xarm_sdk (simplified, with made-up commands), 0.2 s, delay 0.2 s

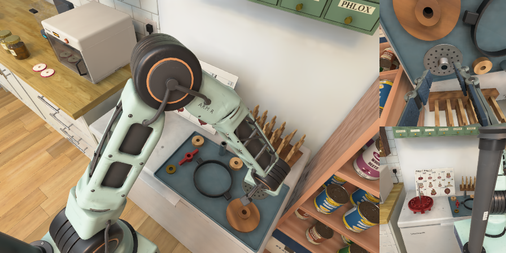R 448 -273 91, 38 0 -92, 0 100 0, 48. Base. Camera 27 -236 815, 55 32 -77, 51 -86 1
arm.set_servo_cartesian([447.7, -272.5, 91.4, 179.9, 22.6, 179.9])
arm.set_gripper_position(294)
base.move(0.0, 0.0, 0.0)

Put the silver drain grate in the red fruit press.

arm.set_servo_cartesian([479.2, -269.3, 67.5, 179.8, 26.0, 179.9])
base.move(-0.1, 0.2, 0.0)
